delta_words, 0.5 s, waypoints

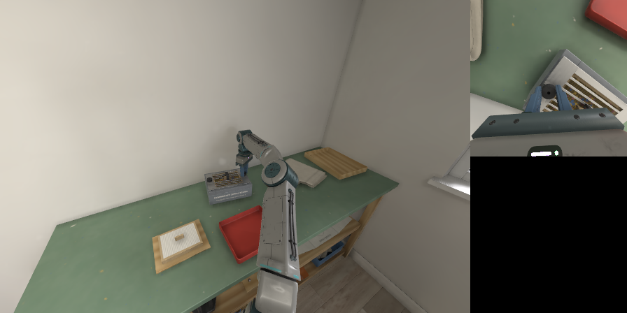R 52 558 779, 0 100 0, -54 0 -84, 28. Base. Camera 1532, 0 50 87, 100 0 0

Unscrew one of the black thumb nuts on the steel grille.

R left 1 up 1 ccw 67 tipleft 1 close 11 B500500500
